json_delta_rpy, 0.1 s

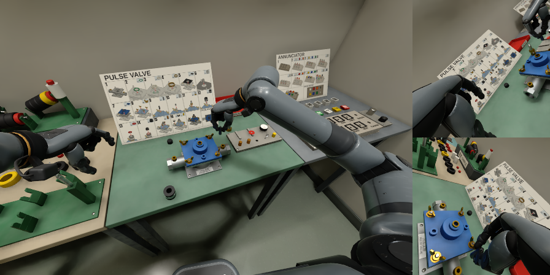R 540 -125 166, 0 0 -100, 64 77 0, 0, tips 16 37 123, 24 57 124, 6 45 64, -13 42 57. L 418 242 219, 19 -5 -98, -95 24 -20, 46, tips 17 -4 124, 27 -89 125, 6 -44 75, -13 -40 66. Base. Head -8 45. Camera 131 -11 535, 70 -10 -71, -14 -99 0

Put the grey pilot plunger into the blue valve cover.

{"right": {"position": {"x": -5.2, "y": 18.8, "z": 3.3}}}
